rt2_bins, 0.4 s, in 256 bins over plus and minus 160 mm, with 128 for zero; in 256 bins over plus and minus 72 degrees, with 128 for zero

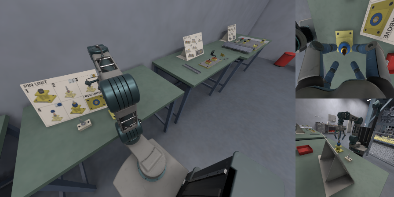R 477 -83 184, 0 0 -100, 55 -83 0, 64, tips 0 -42 156, 41 0 156, 0 41 156, -41 0 156. Base. Camera -5 104 627, 47 -51 -72, -74 -68 0

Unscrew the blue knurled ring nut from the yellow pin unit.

0 128 128 125 128 128 128 148 128 130 127 124 128 127 128 124 127 132 128 127 128 128 128
